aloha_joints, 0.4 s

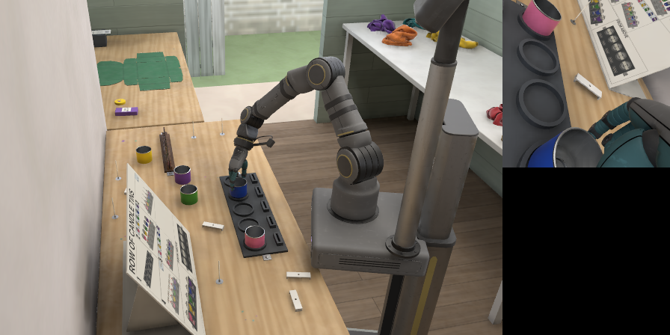R joints 55 34 22 106 31 53 -121, 416 -138 57, -1 0 -100, 45 90 0, 34, tips 13 8 104, 13 71 105, 5 38 52. Torso joints 588. Base. Camera 240 1217 971, 8 -84 -53, -99 -10 1
[0.958, 0.591, 0.376, 1.850, 0.540, 0.931, -2.106, 0.42, 0.013, 0.008, 0.104, 0.013, 0.071, 0.105, 0.005, 0.038, 0.052, 0.588, 0.000, 0.000, 0.000]

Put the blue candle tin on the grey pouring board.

[0.952, 0.615, 0.372, 1.848, 0.536, 0.911, -2.113, 0.23, 0.013, 0.019, 0.103, 0.014, 0.060, 0.105, 0.005, 0.038, 0.052, 0.588, 0.000, 0.000, 0.000]
